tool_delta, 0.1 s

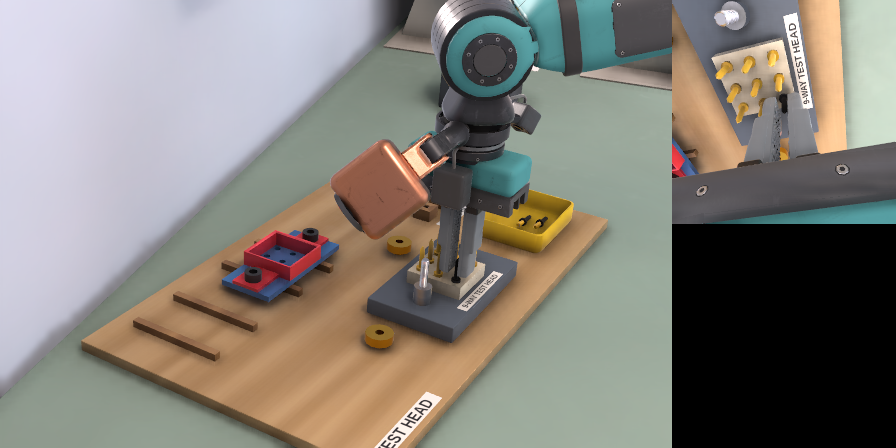R 145 505 900, 0 100 0, 85 0 -52, 9. Camera 575, 2 46 89, 100 -5 0

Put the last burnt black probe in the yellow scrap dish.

R501501500500500500491
